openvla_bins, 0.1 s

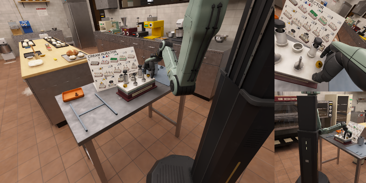R 89 -138 1022, -9 89 46, -49 -44 75, 49, tips 20 9 149, 20 103 150, 8 53 89, -13 48 80. Base. Camera 535, -6 -85 -53

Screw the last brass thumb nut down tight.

129 129 125 128 128 128 109 128 128 128 128 128 128 128 128 128 128 128 128 128 128 128
